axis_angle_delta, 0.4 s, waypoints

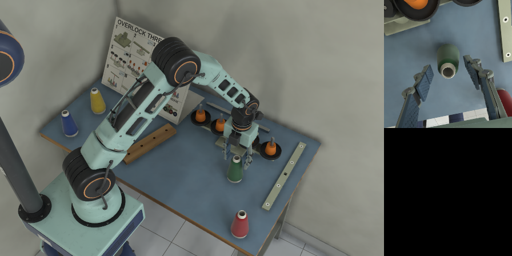R 486 -193 868, -1 1 -100, 0 -100 -1, 64. Base. Camera -353 -582 2083, 54 37 -75, 56 -83 -1

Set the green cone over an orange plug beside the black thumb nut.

position: 0.0 0.0 -1.2; rotation: -0.99 0.16 0.00 0.5; gripper: 3.7
base: 0.0 0.0 0.0
